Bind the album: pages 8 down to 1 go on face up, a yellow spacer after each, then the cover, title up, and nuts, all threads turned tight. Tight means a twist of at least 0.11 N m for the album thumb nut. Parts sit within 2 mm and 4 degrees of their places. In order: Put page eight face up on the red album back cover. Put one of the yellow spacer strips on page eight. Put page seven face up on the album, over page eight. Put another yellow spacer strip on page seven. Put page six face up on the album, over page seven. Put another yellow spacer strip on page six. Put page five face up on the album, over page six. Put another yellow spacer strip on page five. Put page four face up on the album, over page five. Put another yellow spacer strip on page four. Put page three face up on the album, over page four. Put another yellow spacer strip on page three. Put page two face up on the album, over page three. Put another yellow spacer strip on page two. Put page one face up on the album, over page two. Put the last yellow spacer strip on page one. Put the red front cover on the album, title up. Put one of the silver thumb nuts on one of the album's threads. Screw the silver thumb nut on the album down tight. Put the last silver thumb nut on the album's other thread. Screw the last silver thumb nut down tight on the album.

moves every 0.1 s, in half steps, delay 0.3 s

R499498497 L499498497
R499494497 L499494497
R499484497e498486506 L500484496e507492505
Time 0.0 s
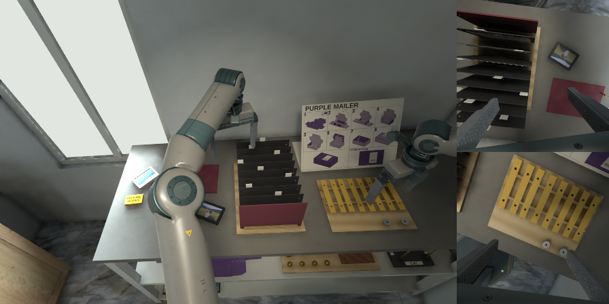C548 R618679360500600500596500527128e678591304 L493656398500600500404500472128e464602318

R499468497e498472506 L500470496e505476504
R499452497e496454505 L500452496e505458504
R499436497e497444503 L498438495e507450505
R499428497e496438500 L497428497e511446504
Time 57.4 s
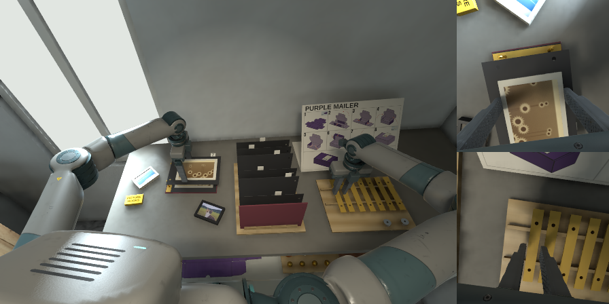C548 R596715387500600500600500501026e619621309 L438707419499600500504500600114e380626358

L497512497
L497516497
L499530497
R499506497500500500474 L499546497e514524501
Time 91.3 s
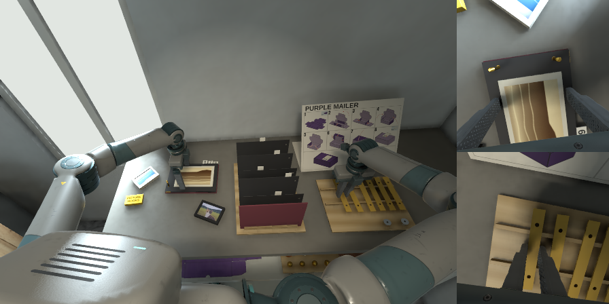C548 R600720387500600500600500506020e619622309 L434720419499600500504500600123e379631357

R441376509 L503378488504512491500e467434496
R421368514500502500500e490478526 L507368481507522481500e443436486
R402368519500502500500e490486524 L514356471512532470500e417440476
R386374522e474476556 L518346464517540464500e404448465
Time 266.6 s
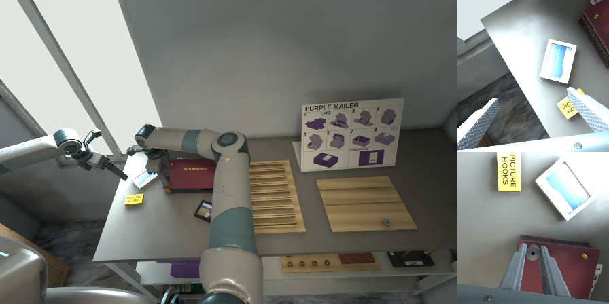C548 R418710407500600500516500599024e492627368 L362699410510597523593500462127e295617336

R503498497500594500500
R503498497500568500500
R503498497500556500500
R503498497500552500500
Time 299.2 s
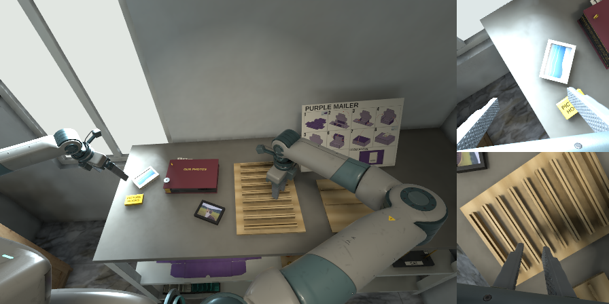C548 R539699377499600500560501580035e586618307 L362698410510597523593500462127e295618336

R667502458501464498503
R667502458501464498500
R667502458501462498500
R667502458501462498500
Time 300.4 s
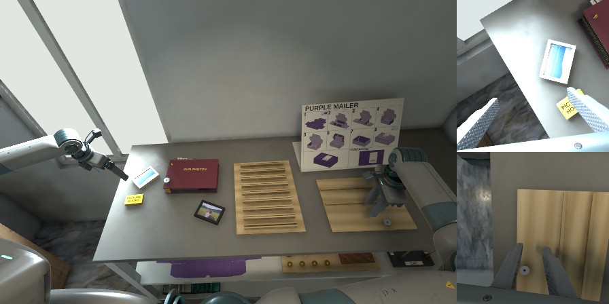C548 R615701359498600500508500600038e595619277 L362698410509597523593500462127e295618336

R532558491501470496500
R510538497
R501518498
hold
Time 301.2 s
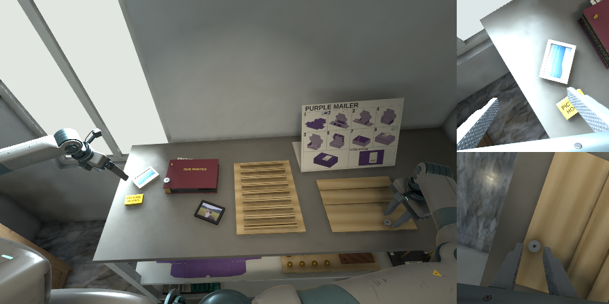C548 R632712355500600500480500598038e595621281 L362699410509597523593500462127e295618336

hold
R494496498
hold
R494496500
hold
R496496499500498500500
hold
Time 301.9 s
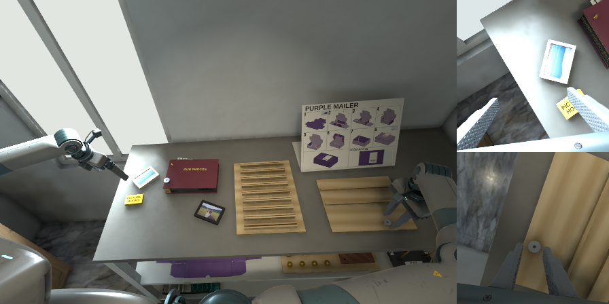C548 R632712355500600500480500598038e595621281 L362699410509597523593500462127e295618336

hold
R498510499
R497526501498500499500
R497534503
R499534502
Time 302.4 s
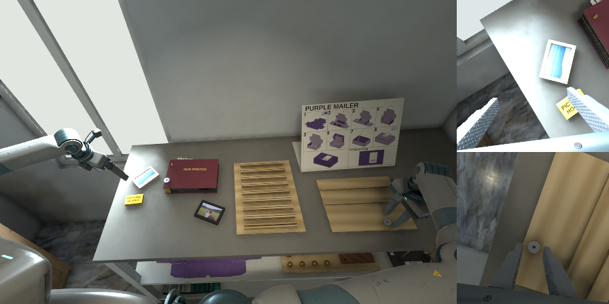C548 R632712355500600500479500598038e595622281 L362699410509597523593500462127e295618336

R498530499
R498524499
R498514499
hold
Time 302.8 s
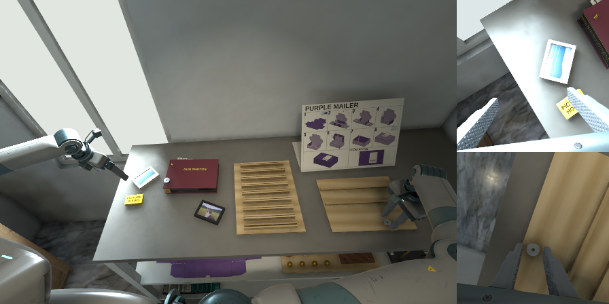C548 R632717355500600499479501598038e594623284 L362699410509597523593500462127e295618336

hold
R499498497500500500462
hold
hold
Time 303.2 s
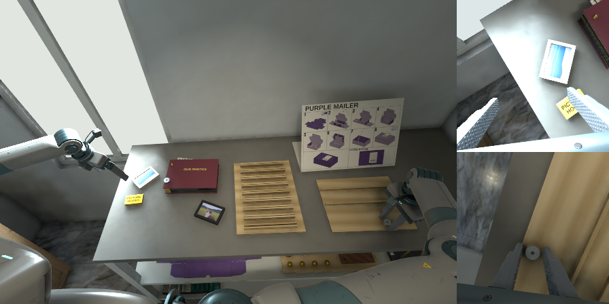C548 R632720356500600499479501598038e594624285 L362699410509597523593500462127e295618336

hold
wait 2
R496472499500488500500
R496446499500474500500
R486412503500456500500
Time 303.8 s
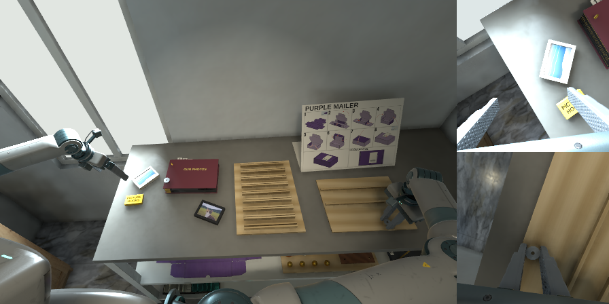C548 R632721356500600499479501598025e594624285 L362699410509597523593500462127e295618336

R472396506500444500500
R432408520500442500500
R393432531500448500500
R361462542500456500500
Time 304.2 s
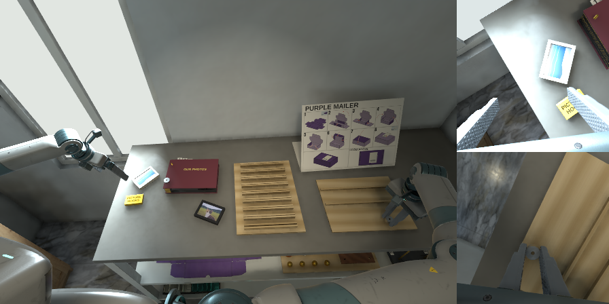C548 R631713356500600499465501594025e594622283 L362699410509597523593500462127e295618336

R344480546500464500500
R337492548501468503500
R335498549501470503500e492500546
R335498549499470502500
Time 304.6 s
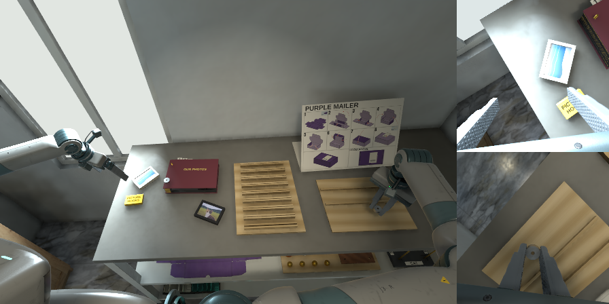C548 R615702361501600499441501580025e595620280 L362699410509597523593500462127e295618336

R335498549499470502500
R335498549499470502500
R333498548499472502500
R335498549501472503500e469504591
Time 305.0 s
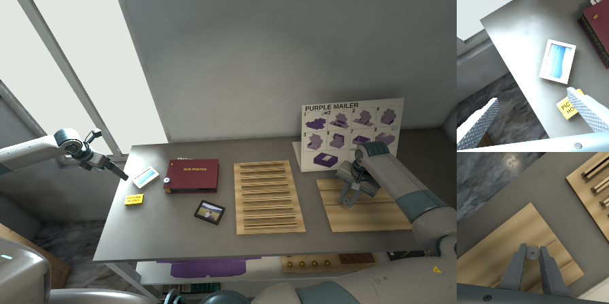C548 R587702371501600499427501568025e593620287 L362698410509597523593500462127e295618337

R334498551501472503500
R335498549502470501500
R335498549500470500500
R335498549500470500500
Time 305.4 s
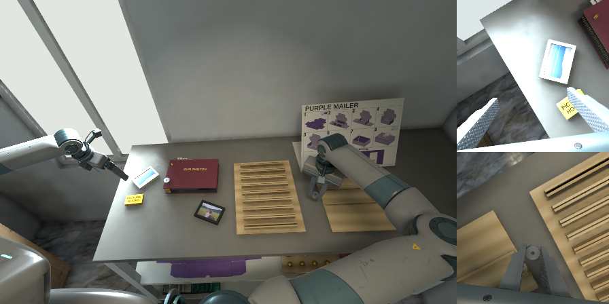C548 R564703378500600499418501557025e591621296 L362699410509597523593500462127e295618337

R335498549499470502500
R335500549499470502500e423510614
R335500549500470500500e414506614
R335500549502472501500e406502613
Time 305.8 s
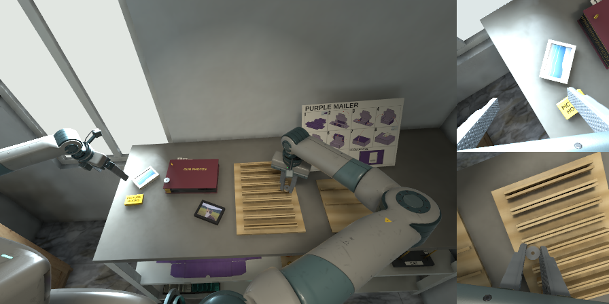C548 R539702387501600499410501543025e583622312 L362699410509597523593500462127e295618336

R335498549502472501500
R336498550502472501500
R336498550502470501500
R336498550502470501500
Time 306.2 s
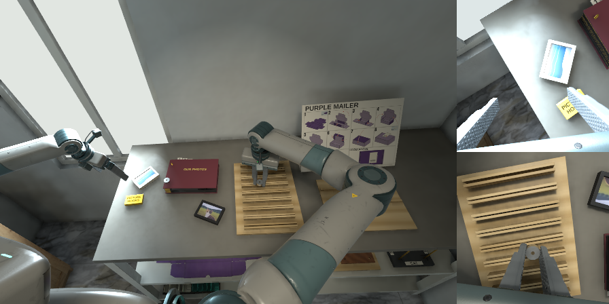C548 R510703396500600499404501526025e567623334 L362699410509597523593500462127e295618336

R336500550501470503500e368508590
R336498550499470502500
R337500548500470500500
R337498548502470501500
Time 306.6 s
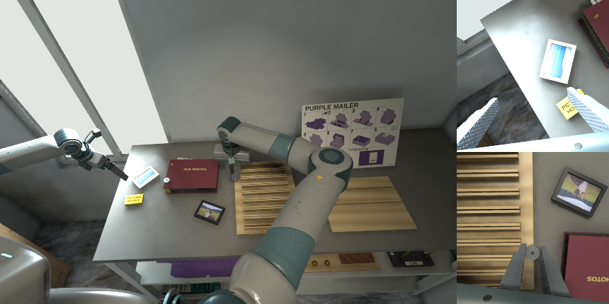C548 R488703403500600499401501512025e554624346 L362699410509597523593500462127e295618336

R337500548502472501500
R336498550502472501500e335508549
R337500548502472501500e324504543
R339498548502470501500e318504531
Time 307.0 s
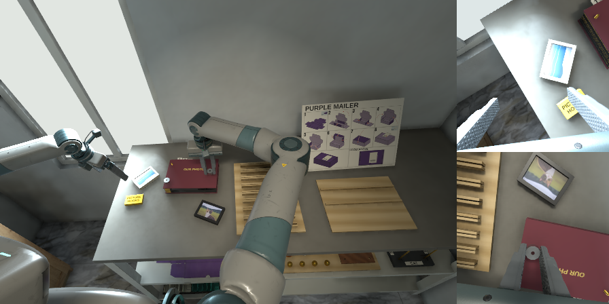C548 R459703413500600499400500494025e526626362 L362699410509597523593500462127e295617336

R346498547504472501500e320504520
R371498539504476501500
R400498530504482501500
R440498517
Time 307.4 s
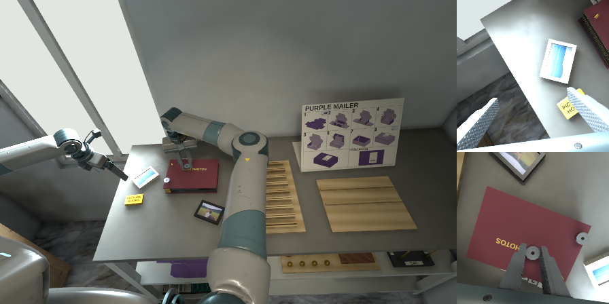C548 R437704420501600498402500481025e506626367 L362699410509597523593500462127e295618336

hold
hold
hold
hold
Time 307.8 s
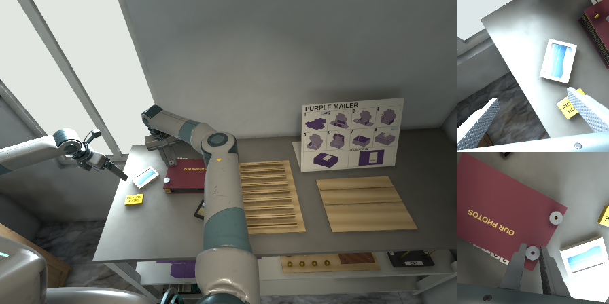C548 R421704425500600499404500471025e485627368 L361699410510597523593500462127e295617336

hold
hold
hold
R505498498
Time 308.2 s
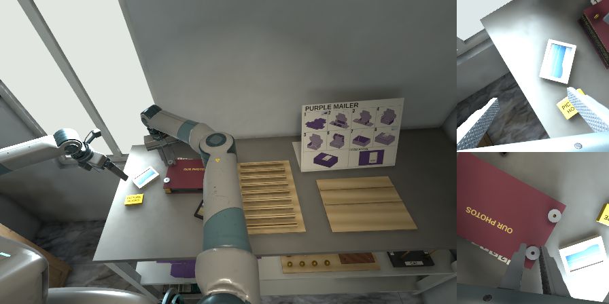C548 R420703425500600500404500471025e483627368 L362699410510597523593500462127e295617336

R508498497
hold
hold
hold
hold
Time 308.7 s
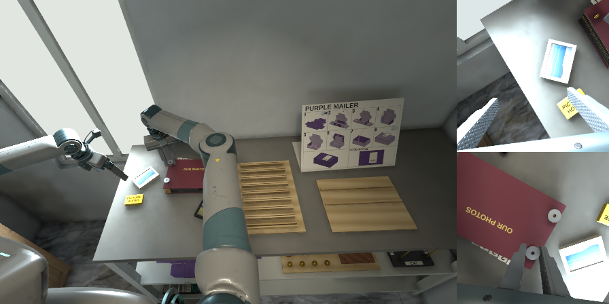C548 R420704425500600500404500471025e483627368 L362699410510597523593500462127e295617336

R497506512
R492514527500498500500
R487518533
R488518530
R493514519
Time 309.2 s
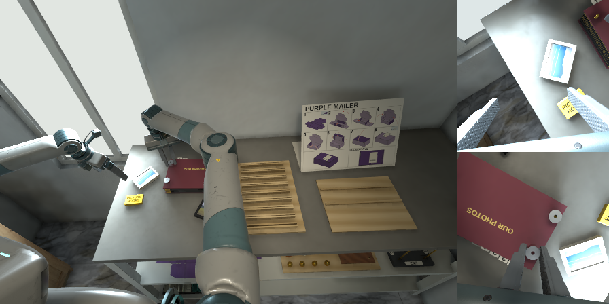C548 R421704426500600500404500471025e481627368 L362699410510597523593500462127e295617336

R498512510
R503510503
R504510500
R501510496
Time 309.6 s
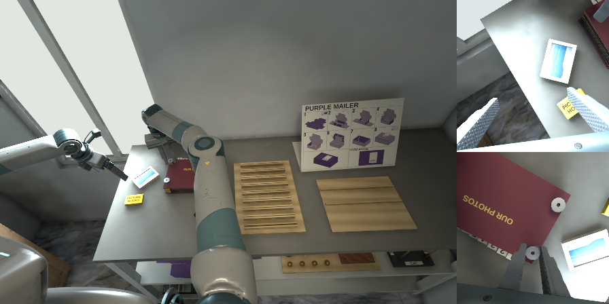C548 R419707431500600499405500470025e474629367 L361699410510597523593500462127e295617336

R501510496
hold
hold
hold
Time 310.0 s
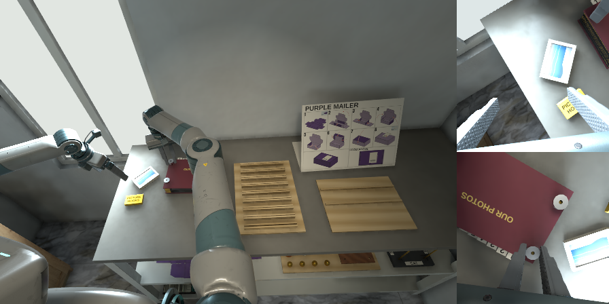C548 R419709432500600499405500470025e473630366 L362699410510597523593500462127e295617336

hold
hold
hold
R502498494
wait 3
R502498494500546500500
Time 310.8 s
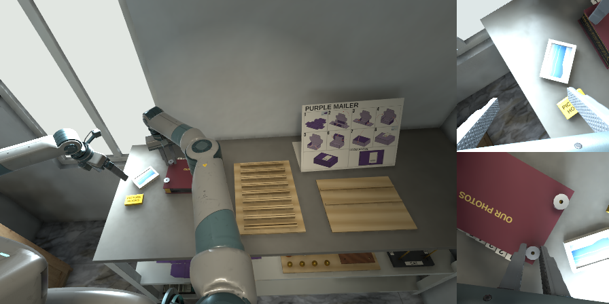C548 R419710432500600500405500470024e473631366 L362699410510597523593500462127e295617336

R502500494500592500500
R502500494500632500500e489502496
R502500494500648500500
R504500495500654500500
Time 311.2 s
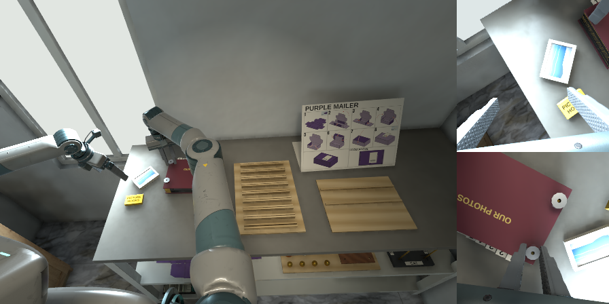C548 R419710432500600500402500480024e473631366 L362699410510597523593500462127e295617336

R504500495500654500500
R504500495500654500500e490504498
R504500495500654500500
R504500495500656500500
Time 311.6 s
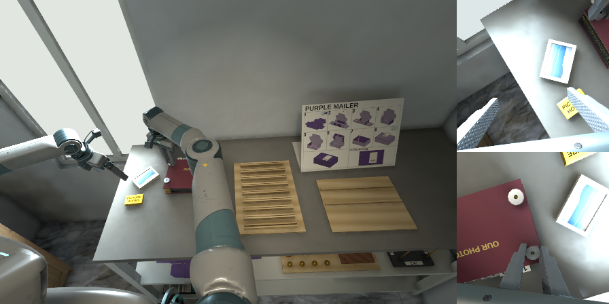C548 R419710432500600500416500554024e473631366 L362699410510597523593500462127e295617336

R504500495500656500500
R502500494500656500500e488504497
R502500494500656500500
R502500494500654500500
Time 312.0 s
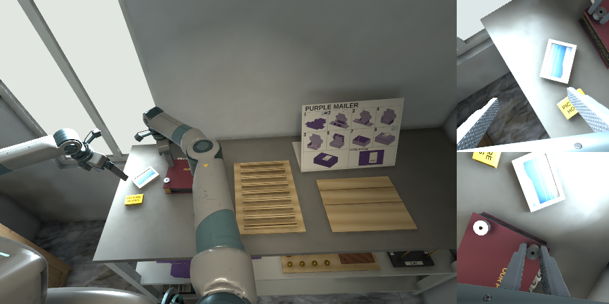C548 R419710432500600500494500600024e473631366 L362699410510597523593500462127e295617336

R504500495500654500500
R504500495500654500500e487502499
R504500495500656500500
R504500495500656500500
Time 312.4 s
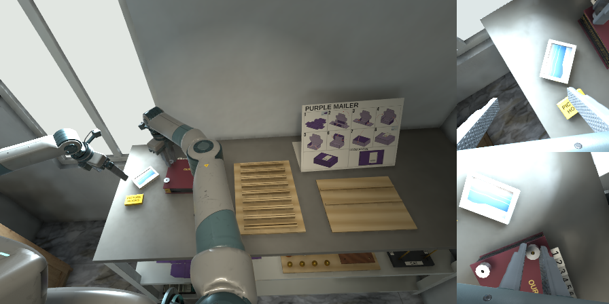C548 R419710432500600500562500578024e473631366 L362699410510597523593500462127e295617336

R502500494500650500500
R502500494500624500500
R502500494500594500500
R502500494500570500500e486498499
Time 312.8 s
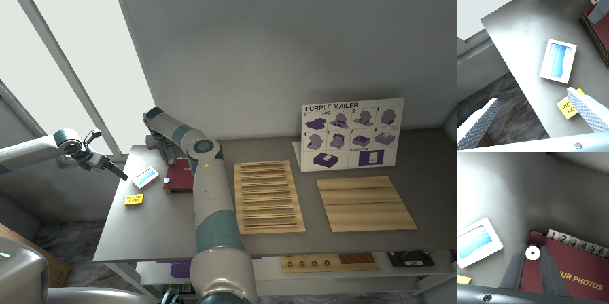C548 R419710432500600500600500497024e474632366 L362699410510597523593500462127e295618336

R502500494500558500500
R502500494500554500500
R502500494500556500500
R502500494500582500500
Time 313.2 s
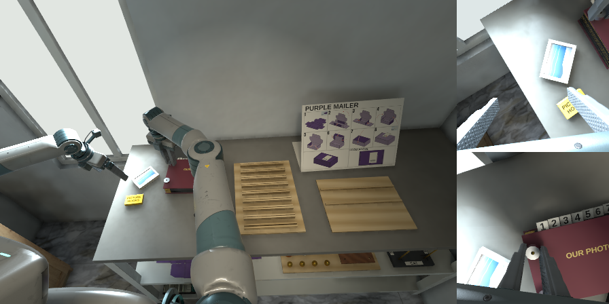C548 R419710432500600500590500456024e474632366 L362699410510597523593500462127e295618336

R502500494500612500500
R502500494499636502500
R502500494499634502510e488506497
R502500494500560500509
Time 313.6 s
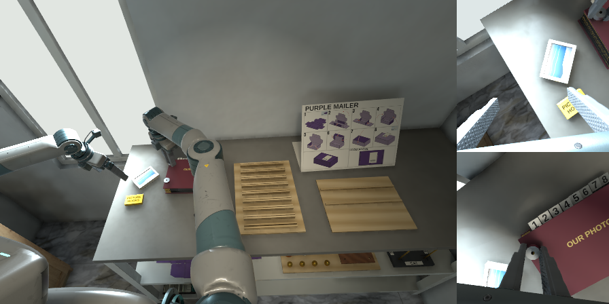C548 R419710432500600500569500427024e474632366 L362699410510597523593500462127e295618336

R502500494500472500500
R503498497500398500500
R503498497500364500500e487498499
R503498497500352500500
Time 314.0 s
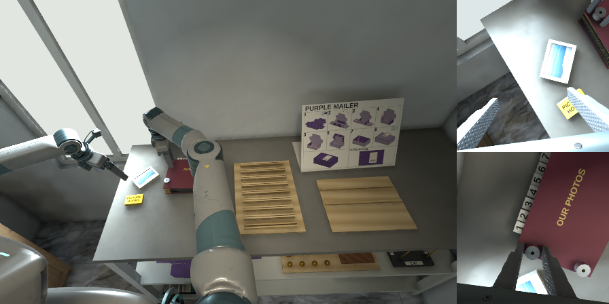C548 R419710431500600500519500402033e473632366 L362699410510597523593500462127e295617336

R503496497500348500500
R501496496500346500500
R503496497500346500500
R503498497500346500500e486498499
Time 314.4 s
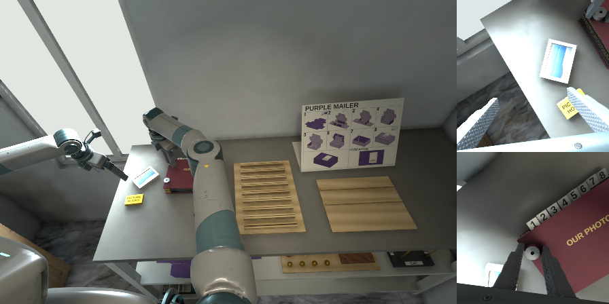C548 R419711431500600500577500437033e473632366 L362699410510597523593500462127e295618336

R503498497500346500500
R503496497500346500500
R501496496500346500500
R501498496500346500500
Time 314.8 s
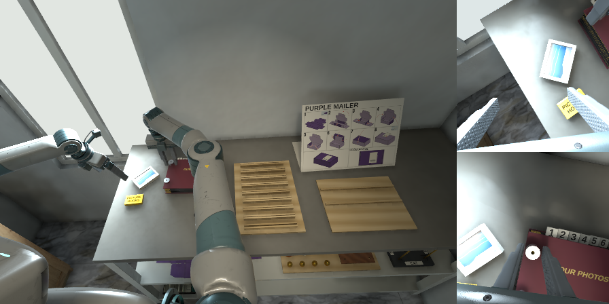C548 R419711431500600500599500515033e474632366 L362699410510597523593500462127e295618336

R501498496500346500500e486498497
R501498496500346500500
R503496497500346500500
R503498497500346500500
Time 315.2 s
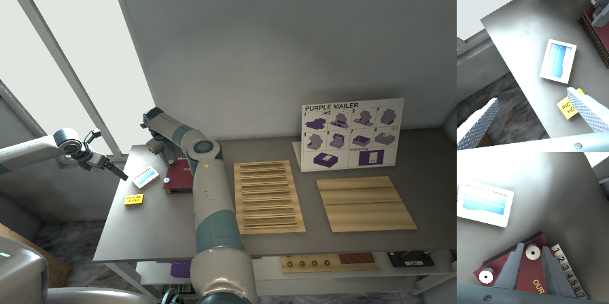C548 R419710431500600500556500583033e473632366 L362699410510597523593500462127e295617336

R503498497500344500500e488498497
R501498496500344500500
R501496496500346500500
R501496496500346500500
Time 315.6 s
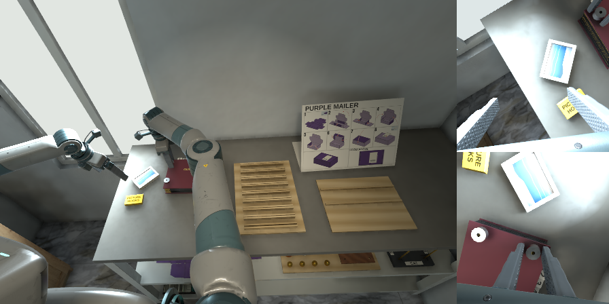C548 R419711431500600499466501594033e473632366 L362699410510597523593500462127e295617336

R504498495500346500500
R503498497499346502500e491502496
R503498497499362502500
R503498497499438502500
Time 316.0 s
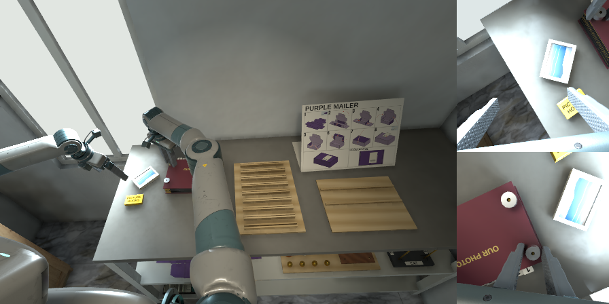C548 R419710431501600500412501547033e473631366 L362699410510597523593500462127e295618336

R501498496502528501467
R501498496500602500500e489502496
R503498497500638500500
R503498497500650500500
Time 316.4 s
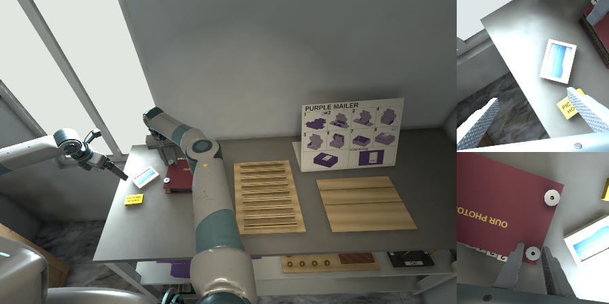C548 R419710431500600499400500492023e473631366 L362699410510597523593500462127e295617336

R503498497500652500500
R503498497500654500500e488502497
R504498495500654500500
R504498495501654498500
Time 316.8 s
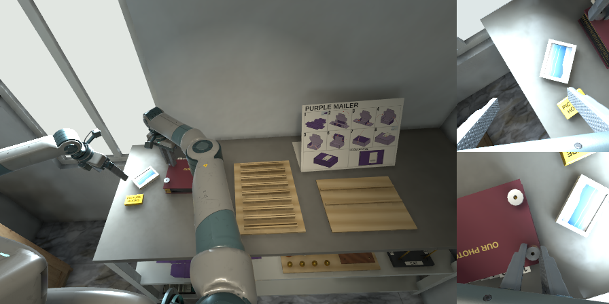C548 R419710431500600500416500555023e473631366 L362699410510597523593500462127e295617336

R504498495500654500500
R504498495500654500500e487502499
R504498495500654500500
R504498495500654500500
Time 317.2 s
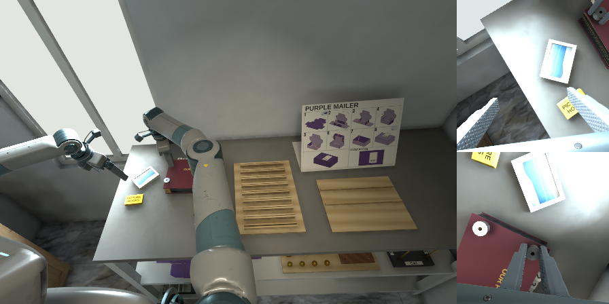C548 R418710432500600500494500600023e473632366 L362699410510597523593500462127e295617336

R504498495500654500500
R504498495500654500500e486504499
R504498495500654500500
R502498494500656500500
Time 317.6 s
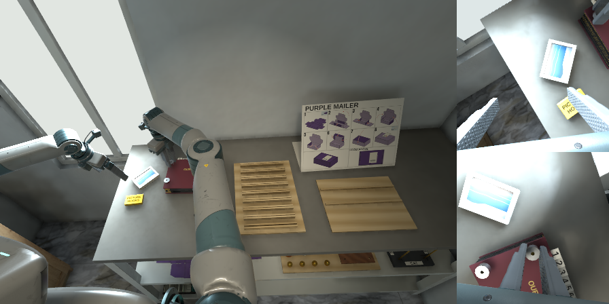C548 R419710432500600500570500571023e474632366 L362699410510597523593500462127e295617336

R502498494500656500500
R502498494500654500500e484500498
R502498494500654500500
R502498494500654500500
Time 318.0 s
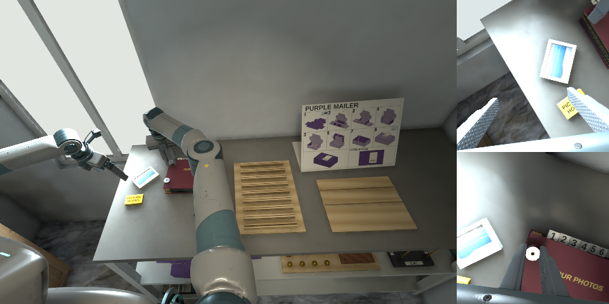C548 R419711432500600500600500496023e474632366 L362699410510597523593500462127e295618336

R502498494500654500500
R502498494500654500500
R502498494500646500500e486504497
R502498494500608500500
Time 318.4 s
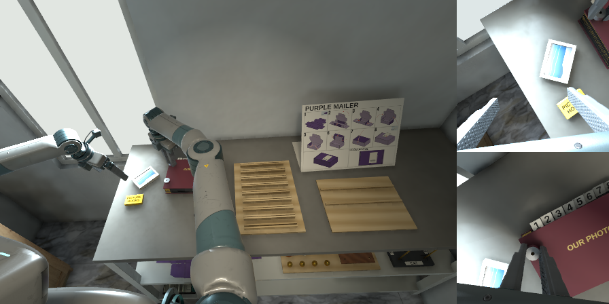C548 R419711432500600500572500430023e473632366 L362699410510597523593500462127e295617336

R502498494500564500500
hold
hold
hold
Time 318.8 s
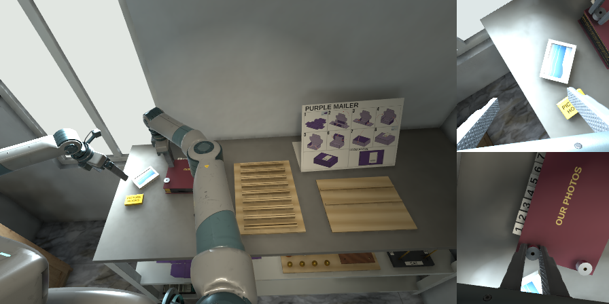C548 R419711432500600500505500400023e473632366 L362699410510597523593500462127e295618336

hold
R501498496500452500510
R500498496500406500500
R501498496500368500500
